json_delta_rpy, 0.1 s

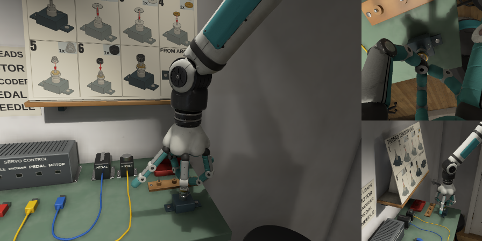R 333 480 72, -1 -1 -100, -75 -66 1, 18, tips 0 -16 133, 112 -37 130, 10 14 133, -10 14 134, -110 -35 132. Camera -93 435 368, 94 13 -31, 16 -99 5

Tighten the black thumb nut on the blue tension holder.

{"arm": {"rotation": {"roll": 0.0, "pitch": 0.0, "yaw": -11.0}, "grip": 0.01, "thumb": {"thumb_x": 0.0, "thumb_y": 1.7, "thumb_z": -1.5}, "index": {"index_x": -3.6, "index_y": 1.1, "index_z": 3.1}, "middle": {"middle_x": -1.2, "middle_y": -1.3, "middle_z": -1.2}, "ring": {"ring_x": 1.1, "ring_y": -1.8, "ring_z": -1.5}, "little": {"little_x": 3.0, "little_y": 1.0, "little_z": 3.0}}}
